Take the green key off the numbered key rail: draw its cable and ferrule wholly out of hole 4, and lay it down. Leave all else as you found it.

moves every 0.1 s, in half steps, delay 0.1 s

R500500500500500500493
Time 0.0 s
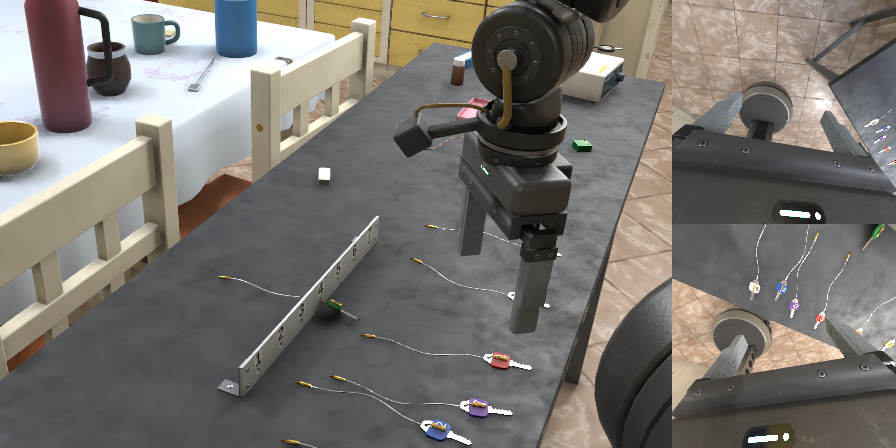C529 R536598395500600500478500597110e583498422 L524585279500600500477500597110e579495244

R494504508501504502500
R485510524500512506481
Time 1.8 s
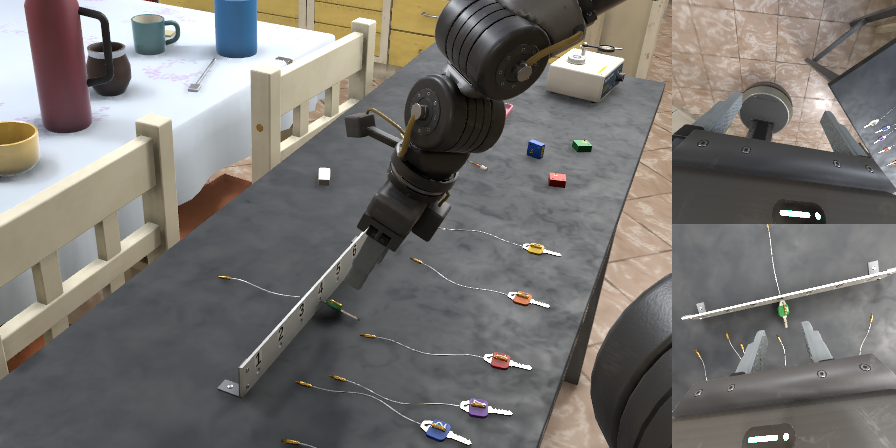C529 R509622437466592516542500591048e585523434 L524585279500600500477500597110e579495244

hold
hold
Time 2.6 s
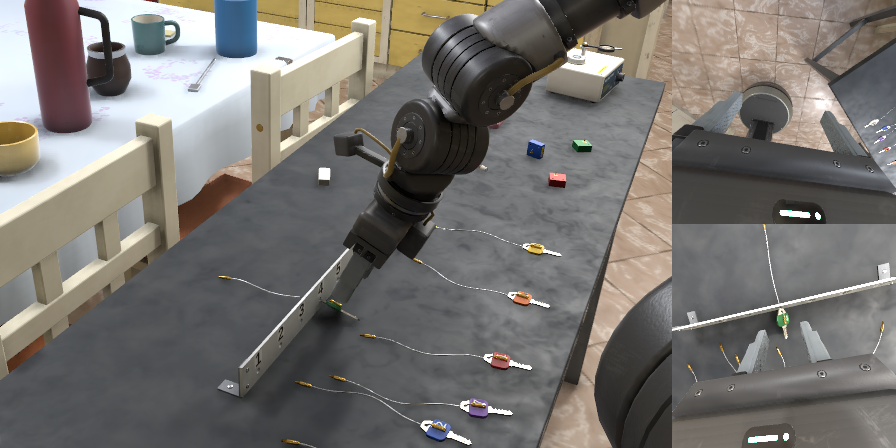C529 R505629439465592517543500590045e580526432 L524585279500600500477500597110e579495244

R484536508
R489528504
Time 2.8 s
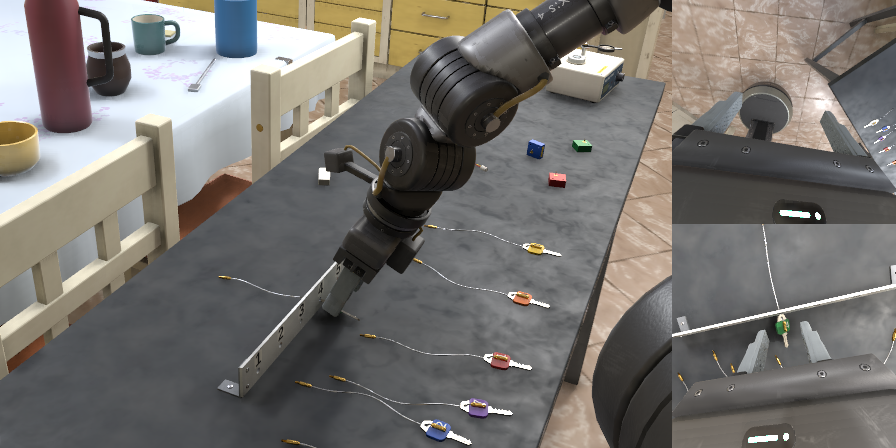C529 R503634440465592517543500590045e576529430 L524585279500600500477500597110e579495244

R494520502
R496510501
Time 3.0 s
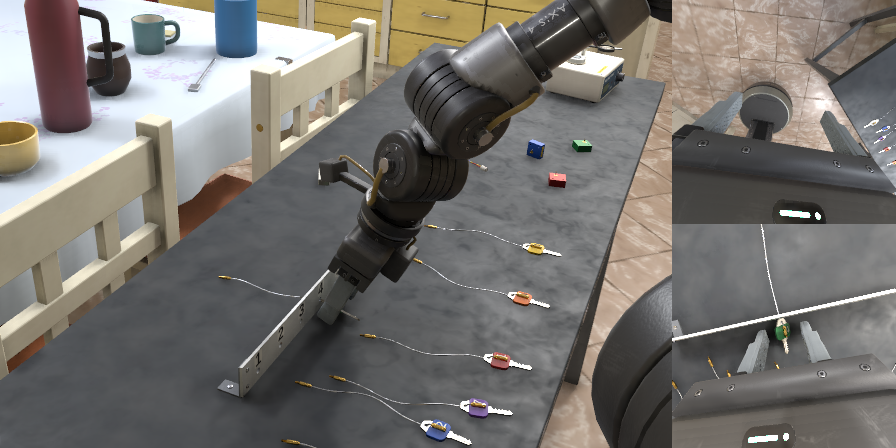C529 R502637440464592517543500590045e573530428 L524585279500600500477500597110e579495244

hold
hold
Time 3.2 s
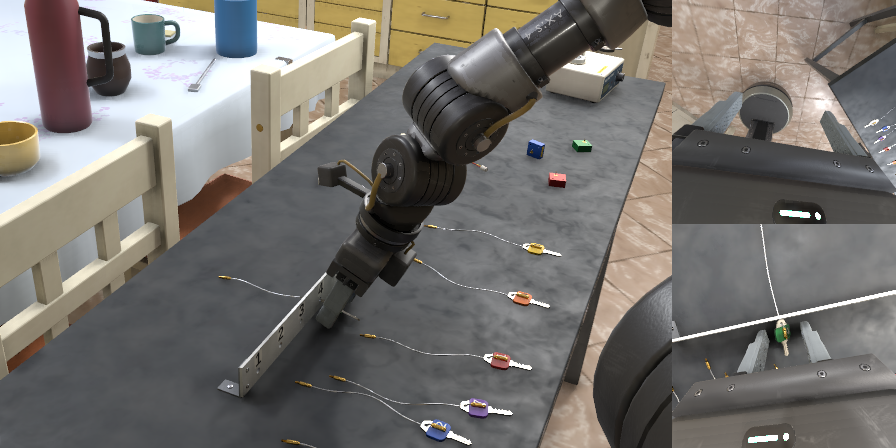C529 R502638440464592517543500590045e573531428 L524585279500600500477500597110e579495244

R502500499500500500460
R502500499500500500460
R500498500500500500460
R500498500
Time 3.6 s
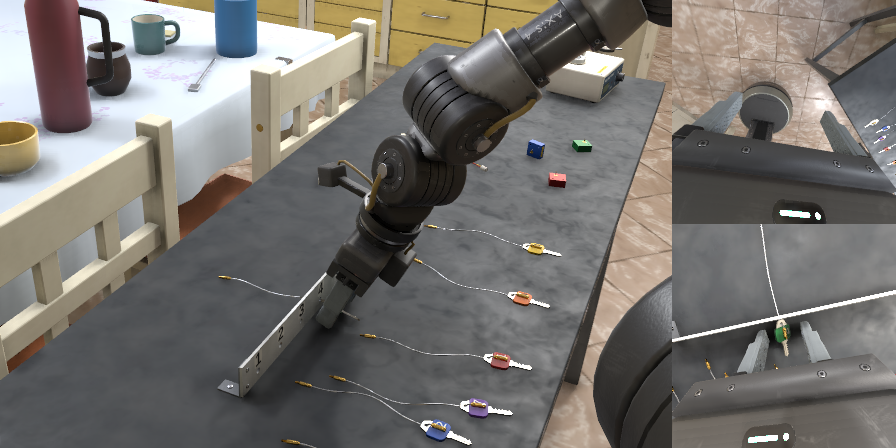C529 R502638440464592517543500590045e573531428 L524585279500600500477500597110e579495244

R500500500500500500470
hold
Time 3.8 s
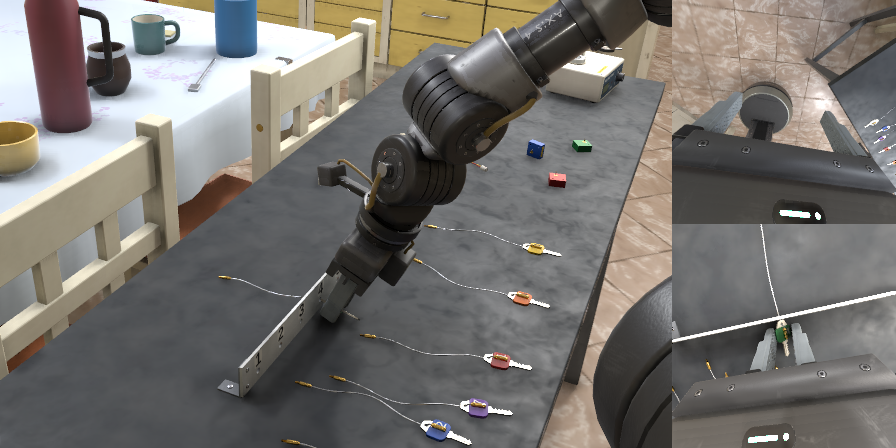C529 R502638441464592517543500590016e573531428 L524585279500600500477500597110e579495244

hold
hold
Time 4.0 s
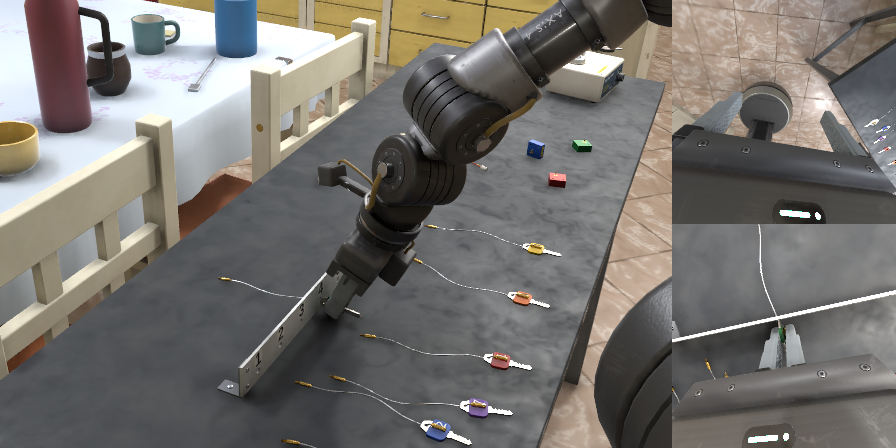C529 R502638441464592517543500590007e573531428 L524585279500600500477500597110e579495244

hold
hold
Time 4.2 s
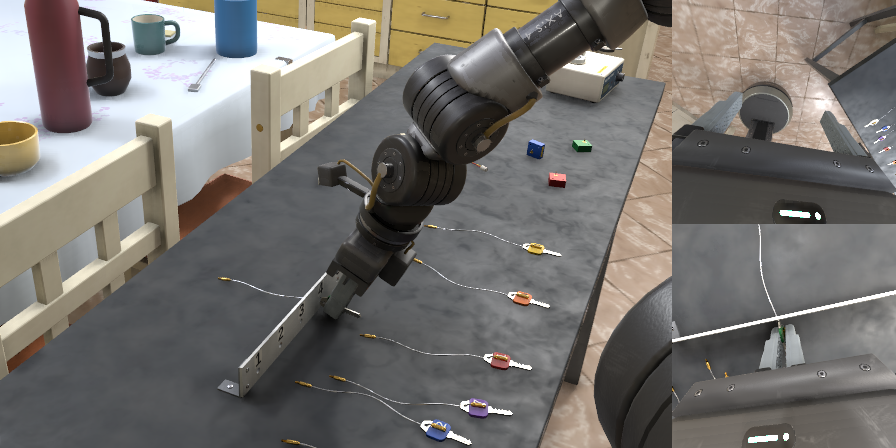C529 R502638441464592517543500590007e573531428 L524585279500600500477500597110e579495244

R514492491
R530486483
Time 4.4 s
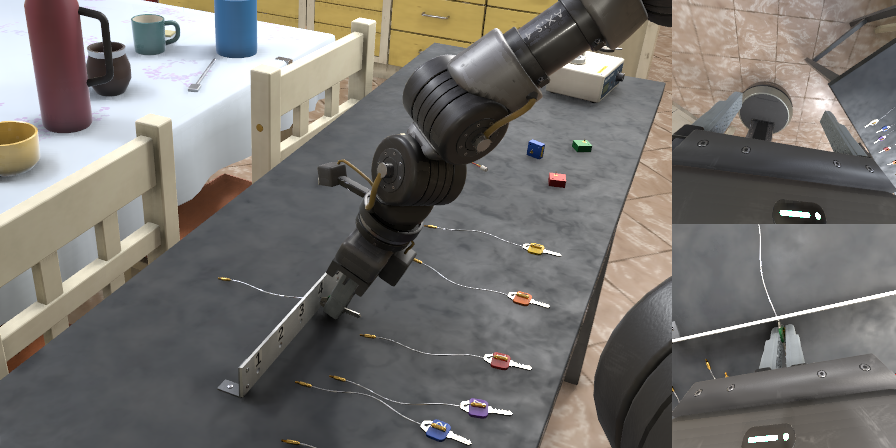C529 R502638441464592517543500590007e573531428 L524585279500600500477500597110e579495244

R549484475500502500500
R560486471
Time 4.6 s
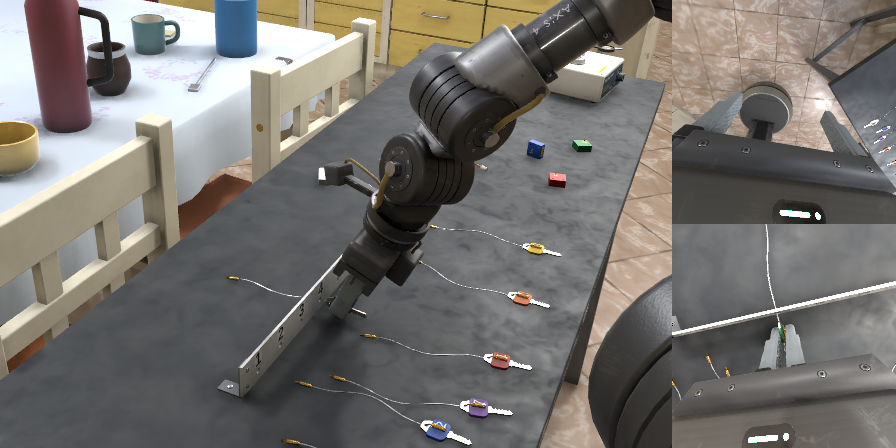C529 R505637439464592517543500590007e576530430 L524585279500600500477500597110e579495244

R571488465e558502535
R578490463
